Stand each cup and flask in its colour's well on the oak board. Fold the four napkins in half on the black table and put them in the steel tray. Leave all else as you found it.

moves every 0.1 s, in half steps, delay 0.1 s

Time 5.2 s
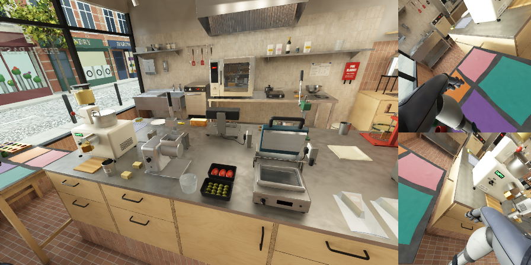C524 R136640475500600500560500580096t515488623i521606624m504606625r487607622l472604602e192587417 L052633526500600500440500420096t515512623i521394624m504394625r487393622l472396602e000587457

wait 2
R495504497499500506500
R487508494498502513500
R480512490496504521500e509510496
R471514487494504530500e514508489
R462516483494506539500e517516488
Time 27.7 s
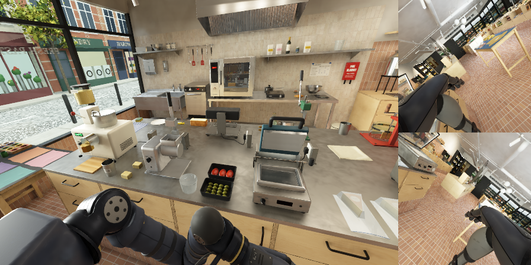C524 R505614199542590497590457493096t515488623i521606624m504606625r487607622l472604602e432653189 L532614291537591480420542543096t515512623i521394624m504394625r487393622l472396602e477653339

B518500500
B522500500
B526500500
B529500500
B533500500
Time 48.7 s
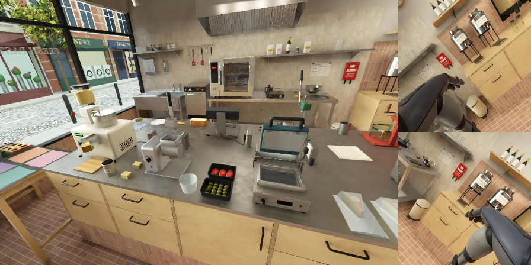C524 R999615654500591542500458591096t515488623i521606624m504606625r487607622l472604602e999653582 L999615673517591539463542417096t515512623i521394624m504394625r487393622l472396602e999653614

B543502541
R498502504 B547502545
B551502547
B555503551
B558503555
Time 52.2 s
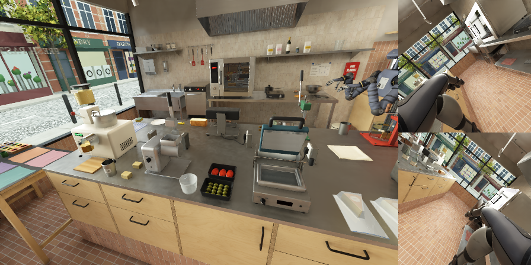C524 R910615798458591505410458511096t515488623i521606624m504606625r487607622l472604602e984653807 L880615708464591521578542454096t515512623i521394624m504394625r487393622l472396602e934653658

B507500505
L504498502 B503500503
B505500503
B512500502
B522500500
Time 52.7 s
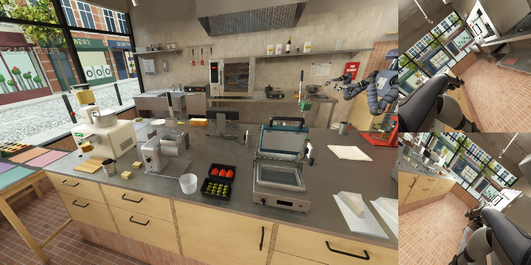C524 R906614798457590504410457509096t515488623i521606624m504606625r487607622l472604602e978653807 L877614708463591521579543455096t515512623i521394624m504394625r487393622l472396602e931653658

B531500497
B539500495
B546500495
B552499495
B558499495
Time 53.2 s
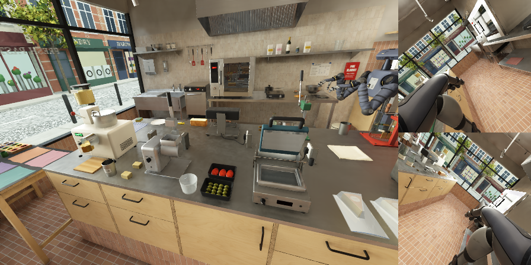C524 R883615805458591504410457509096t515488623i521606624m504606625r487607622l472604602e957653814 L855615714463591521579542455096t515512623i521394624m504394625r487393622l472396602e909653665

B563499496
B566499497
B567499498
B568499499
B568499499
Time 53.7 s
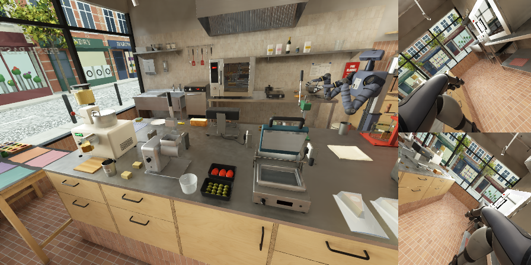C524 R849615817458591504410458510096t515488623i521606624m504606625r487607622l472604602e923653825 L819615727464591521578542454096t515512623i521394624m504394625r487393622l472396602e874653676

B566499500
B562499500
B558499501
B553499502
B547500502
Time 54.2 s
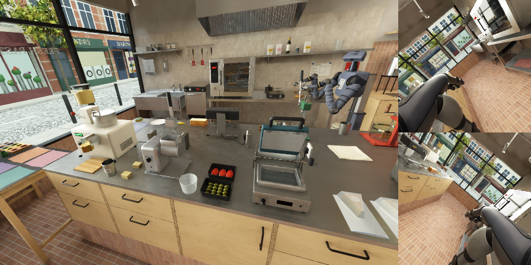C524 R817615828458591505410458510096t515488623i521606624m504606625r487607622l472604602e891653836 L787615738464591521578542454096t515512623i521394624m504394625r487393622l472396602e842653687

B539500502
L504498497 B531500500
B523500500
B514500500
hold
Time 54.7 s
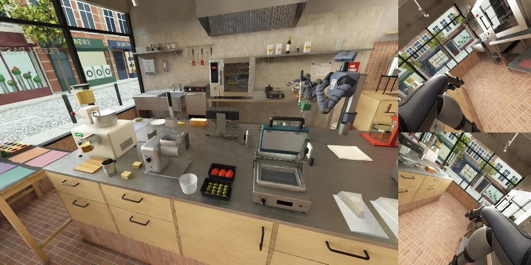C524 R802615833458591504410458510096t515488623i521606624m504606625r487607622l472604602e876653841 L772615742464591521578542454096t515512623i521394624m504394625r487393622l472396602e827653692

hold
B500500500
B502500500
B505500500
B509500500
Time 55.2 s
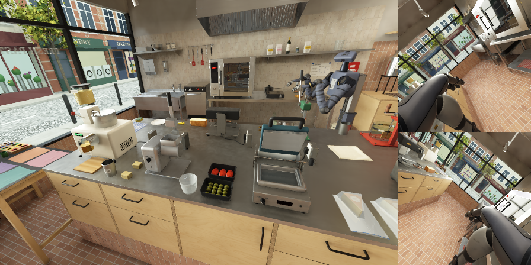C524 R801615833458591505410458510096t515488623i521606624m504606625r487607622l472604602e875653841 L772615742464591521578542454096t515512623i521394624m504394625r487393622l472396602e826653692

B514500500
B519500500
B523500499
B528500499
B532500499
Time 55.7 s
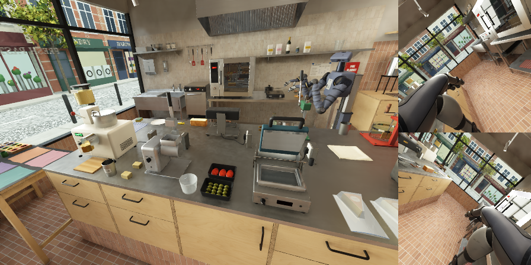C524 R791615836458591505410458510096t515488623i521606624m504606625r487607622l472604602e864653845 L761615746464591521578542454096t515512623i521394624m504394625r487393622l472396602e815653696

B536500499
B541500499
B545500499
B548500499
B551500499
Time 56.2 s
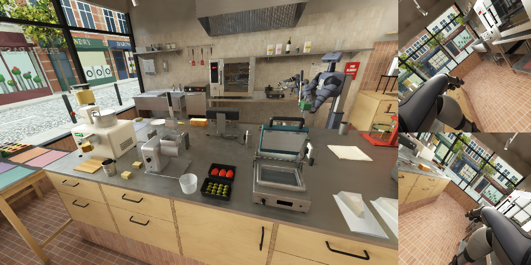C524 R769615844458591505410458511096t515488623i521606624m504606625r487607622l472604602e843653852 L739615754464591521578542454096t515512623i521394624m504394625r487393622l472396602e793653703

B555500499
B558500499
B561500499
B563500499
B565500499
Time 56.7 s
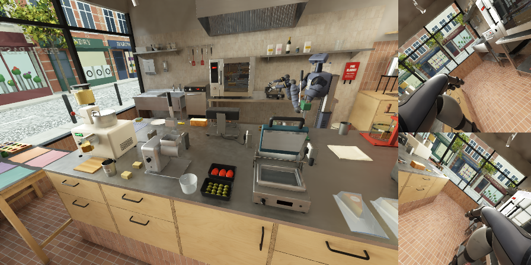C524 R738615855458591505410458511096t515488623i521606624m504606625r487607622l472604602e812653863 L708615765464591522578542454096t515512623i521394624m504394625r487393622l472396602e762653714

B567500499
B569500499
B571500498
B572500498
B573500499
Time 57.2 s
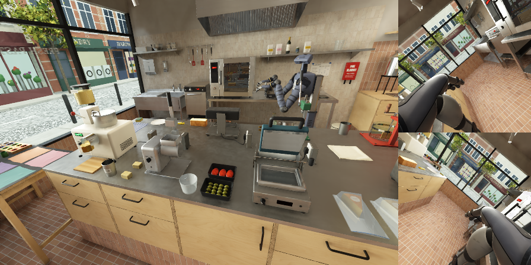C524 R702615868458591505410458511096t515488623i521606624m504606625r487607622l472604602e776653875 L671615778464591522578542453096t515512623i521394624m504394625r487393622l472396602e725653727

B574500499
B574500498
B573500498
B573500499
B573500499
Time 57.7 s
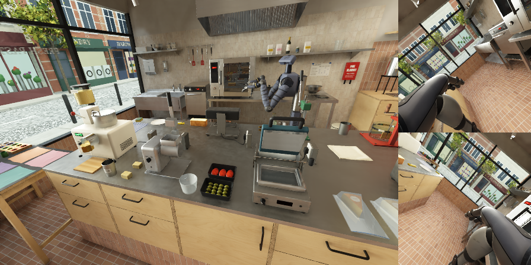C524 R663615881458591505410458512096t515488623i521606624m504606625r487607622l472604602e737653889 L632615792464591522578542453096t515512623i521394624m504394625r487393622l472396602e686653740

B572500499
B570500498
B569500498
B567500499
B565500499
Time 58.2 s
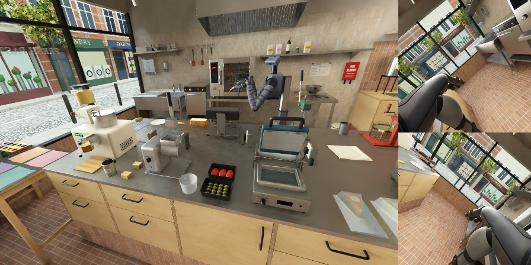C524 R627615895458591505410458512096t515488623i521606624m504606625r487607622l472604602e701653901 L596615805464591522577542453096t515512623i521394624m504394625r487393622l472396602e649653754

B562500499
B560500499
B557500499
B554500499
B551500499
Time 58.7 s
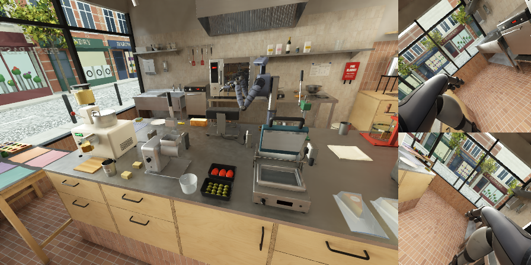C524 R596615906458591506410458512096t515488623i521606624m504606625r487607622l472604602e670653912 L565615816464591522577542452096t515512623i521394624m504394625r487393622l472396602e618653765

B547500499
B543500499
B539500499
B536500499
B531500499
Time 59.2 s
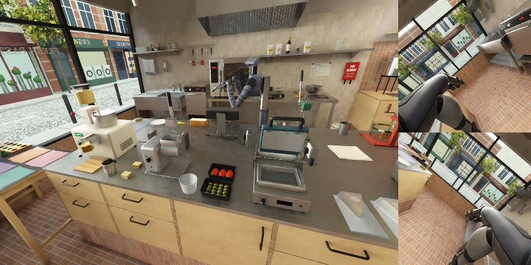C524 R575615914458591506410458513096t515488623i521606624m504606625r487607622l472604602e649653920 L543615825464591522577542452096t515512623i521394624m504394625r487393622l472396602e596653773

B527500500
B522500500
B518500500
B513500500
B508500500
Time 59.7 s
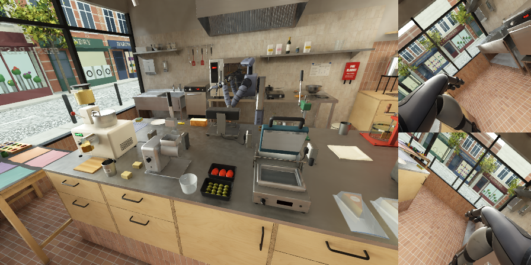C524 R564615918458591506410458513096t515488623i521606624m504606625r487607622l472604602e638653924 L532615829464591522577542452096t515512623i521394624m504394625r487393622l472396602e585653777

B504500500
B503500501
B505500501
B510500501
B515500500
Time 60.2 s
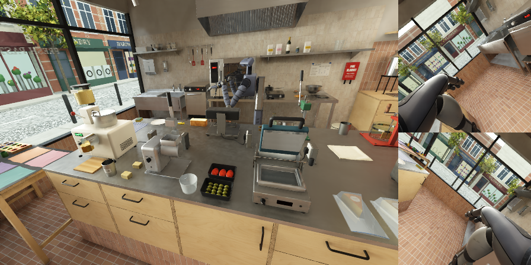C524 R562615919458590506410457513096t515488623i521606624m504606625r487607622l472604602e635653925 L529615830464591522577542452096t515512623i521394624m504394625r487393622l472396602e582653778

B520500500
B525500500
B529500500
B533500500
B537500501
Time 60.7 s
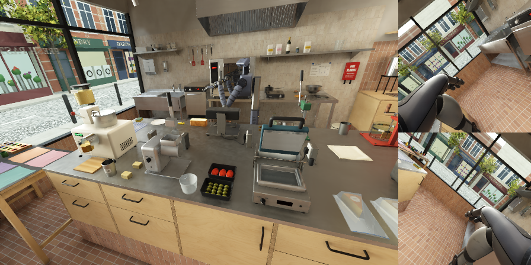C524 R548615924458591506410458513096t515488623i521606624m504606625r487607622l472604602e621653930 L515615834464591522577542452096t515512623i521394624m504394625r487393622l472396602e568653783

B542500501
B546500501
B549500501
B552500501
B556500501
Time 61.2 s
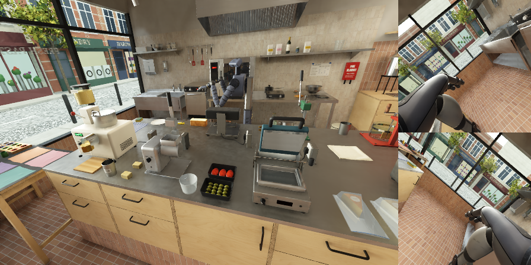C524 R523615932458591506410458512096t515488623i521606624m504606625r487607622l472604602e596653939 L491615843464591522577542452096t515512623i521394624m504394625r487393622l472396602e544653791

B559500501
B562500502
B564500502
B566500502
B568500501
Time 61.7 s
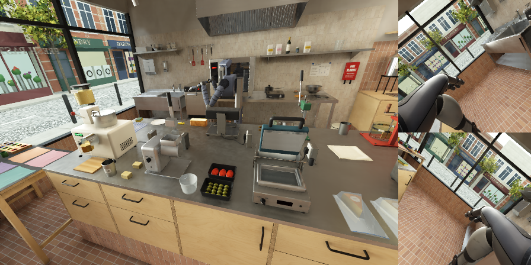C524 R489615943458591505410458512096t515488623i521606624m504606625r487607622l472604602e563653950 L458615853464591522577542453096t515512623i521394624m504394625r487393622l472396602e511653802

B570500502
B572500502
B573500502
B573500501
B573500501
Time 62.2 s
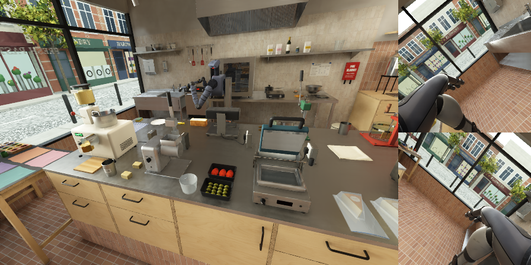C524 R451615956458591505410458511096t515488623i521606624m504606625r487607622l472604602e525653963 L420615866464591522578542453096t515512623i521394624m504394625r487393622l472396602e474653815

B573500502
B573500502
B573500502
B572500502
B571500502
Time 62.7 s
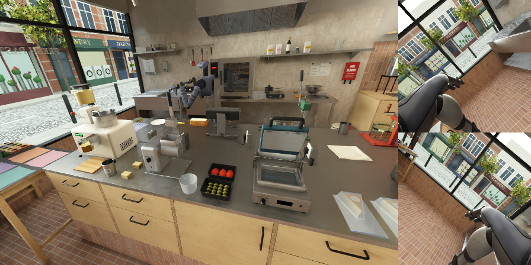C524 R412615968458591505410458511096t515488623i521606624m504606625r487607622l472604602e486653976 L382615878464591521578542454096t515512623i521394624m504394625r487393622l472396602e436653827

B570500501
B568500501
B566500502
B563500502
B561500501
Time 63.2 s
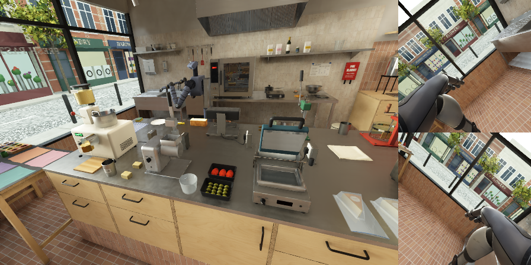C524 R376615979458591505410458510096t515488623i521606624m504606625r487607622l472604602e450653987 L346615889464591521578542454096t515512623i521394624m504394625r487393622l472396602e401653839

B558500501
B555500501
B552500501
B548500501
B544500501
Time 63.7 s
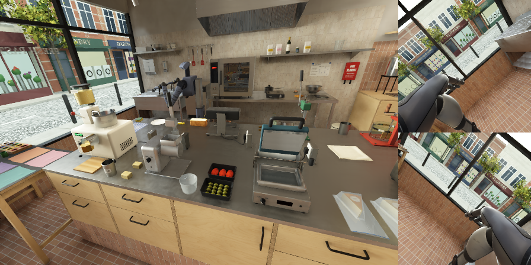C524 R347615988458591504410458510096t515488623i521606624m504606625r487607622l472604602e421653997 L318615898464591521578542454096t515512623i521394624m504394625r487393622l472396602e372653848

B541500501
B537500501
B532500501
B528500501
B523500501
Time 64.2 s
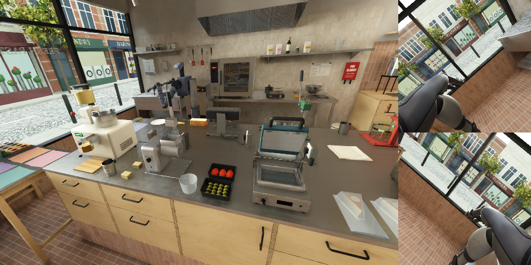C524 R328615994458591504410458510096t515488623i521606624m504606625r487607622l472604602e402653999 L299615904464591521579542455096t515512623i521394624m504394625r487393622l472396602e354653853

B519500500
B514500500
B509500500
B505500500
hold
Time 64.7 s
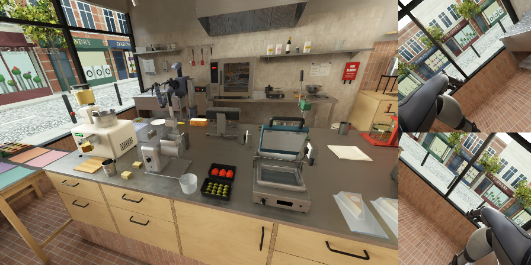C524 R321615996458591504410458510096t515488623i521606624m504606625r487607622l472604602e395653999 L293615905464591521579542455096t515512623i521394624m504394625r487393622l472396602e347653855

hold
hold
hold
hold
hold
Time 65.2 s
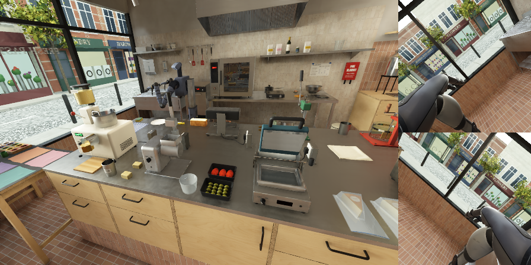C524 R322615996458591504410458510096t515488623i521606624m504606625r487607622l472604602e395653999 L293615905464591521579542455096t515512623i521394624m504394625r487393622l472396602e347653855

B504500500
B512500500
B520500500
B527500501
B534500501
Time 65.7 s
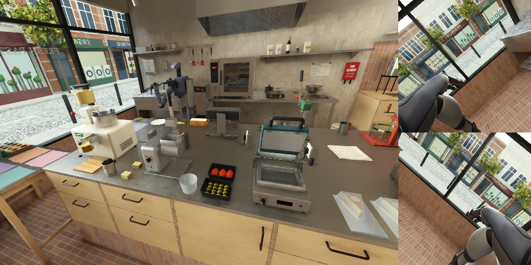C524 R314615998458590504410457510096t515488623i521606624m504606625r487607622l472604602e388653999 L286615908463591521579542455096t515512623i521394624m504394625r487393622l472396602e340653858

B541500501
B547500501
B552500501
B557500501
B561500500
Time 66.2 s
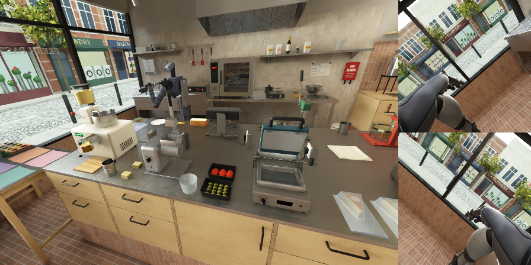C524 R289615999458591504410458509096t515488623i521606624m504606625r487607622l472604602e362653999 L260615915463591521579542455096t515512623i521394624m504394625r487393622l472396602e314653866

B564500500
B567500501
B569500501
B570500501
B571500501
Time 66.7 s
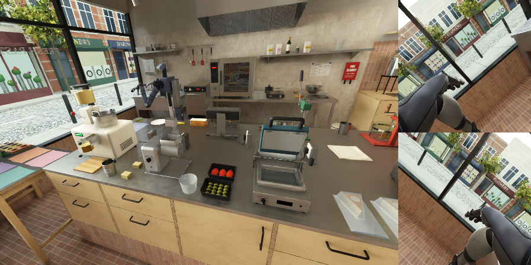C524 R253615999458591504410458509096t515488623i521606624m504606625r487607622l472604602e326653999 L224615927463591521579542455096t515512623i521394624m504394625r487393622l472396602e279653877

B570500501
B568500500
B565500500
B561500501
B557500501
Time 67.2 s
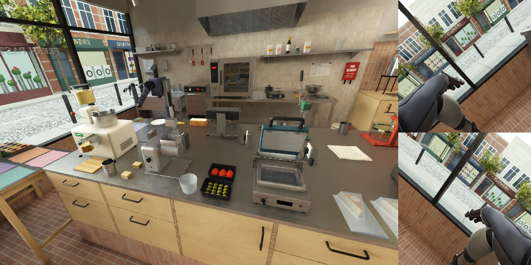C524 R217615999458591504410458509096t515488623i521606624m504606625r487607622l472604602e291653999 L188615937464591521579542455096t515512623i521394624m504394625r487393622l472396602e244653888

B553500500
B548500500
B542500501
B535500501
B528500500
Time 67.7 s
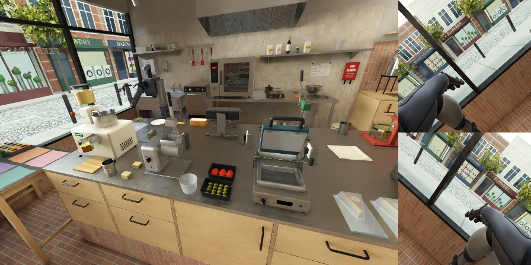C524 R192615999458591504410458509096t515488623i521606624m504606625r487607622l472604602e266653999 L164615945464591521579542455096t515512623i521394624m504394625r487393622l472396602e220653895

B520500500
B513500500
hold
B504500503
B507500508
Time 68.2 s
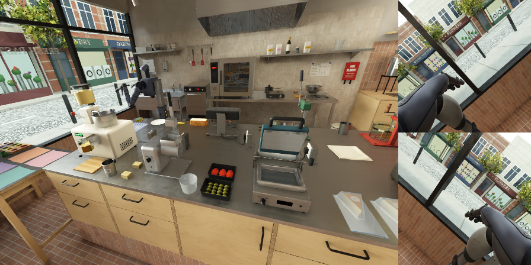C524 R186615999458591504410458508096t515488623i521606624m504606625r487607622l472604602e260653999 L158615946463591521579542456096t515512623i521394624m504394625r487393622l472396602e213653897

B513500515
B520500523
B526501530
R494502499 L495502497 B531501537
R497500496 B536501541
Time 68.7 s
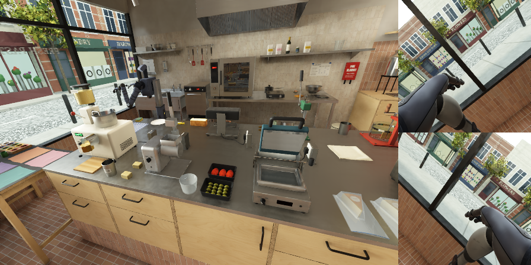C524 R167615999458591500409458500096t515488623i521606624m504606625r487607622l472604602e239653999 L148615936461591517583542464096t515512623i521394624m504394625r487393622l472396602e208653892

B541502547
B546502553
B551503557
B555503562
B558504566
